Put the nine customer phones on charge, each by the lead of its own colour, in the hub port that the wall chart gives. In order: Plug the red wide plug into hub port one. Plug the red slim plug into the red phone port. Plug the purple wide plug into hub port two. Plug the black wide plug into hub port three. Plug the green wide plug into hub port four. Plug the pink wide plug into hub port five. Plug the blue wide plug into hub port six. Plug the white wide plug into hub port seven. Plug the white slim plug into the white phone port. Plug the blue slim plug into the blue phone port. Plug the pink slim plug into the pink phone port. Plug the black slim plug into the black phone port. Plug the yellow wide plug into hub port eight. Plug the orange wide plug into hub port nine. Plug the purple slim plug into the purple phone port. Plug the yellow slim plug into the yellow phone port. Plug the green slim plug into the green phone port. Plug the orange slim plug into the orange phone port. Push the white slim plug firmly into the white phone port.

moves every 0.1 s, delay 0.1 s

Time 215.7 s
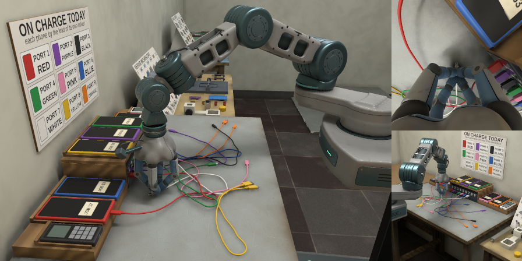C525 R473626434500600500508500600002t500488655i512500655m500509654r491500654e530525459

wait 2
R500499500
R500498499
R500493499
R501487500
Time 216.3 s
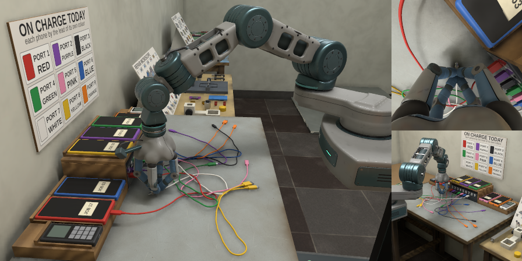C525 R473626434500600500508500600002t500488655i512500655m500509654r491500654e530525459

R502480503500503500500
R505476506500507500500
R509480510499512499500
R513487513498516498500
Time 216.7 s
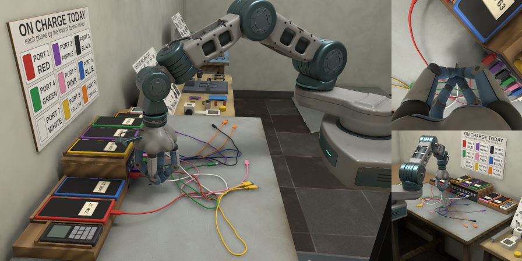C525 R474618435500600499513501599001t500488655i512500655m500509654r491500654e533520461

R513492516498518498500
R513493517499519499500
R511494518499519499500
R510496519499518499500
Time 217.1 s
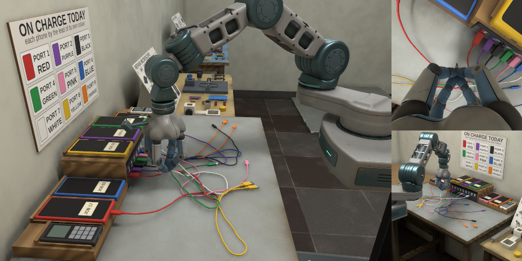C525 R480613441501600497538502592001t500488655i512500655m500509654r491500654e538514467

R509498521500518499500e510495514
R508498521500519500500e511496514
R507499522500519500500
R507499523500518500500
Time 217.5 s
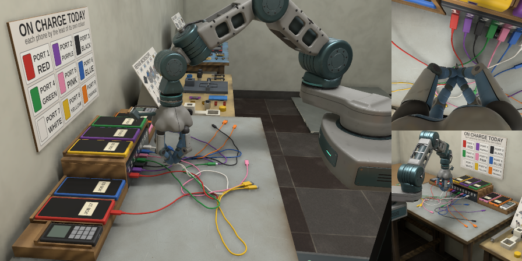C525 R483612450500600496562503578001t500488655i512500655m500509654r491500654e542511473

R507499525500518499500
R507499528500518499500
R506500535501516500500
R505501542501514500500
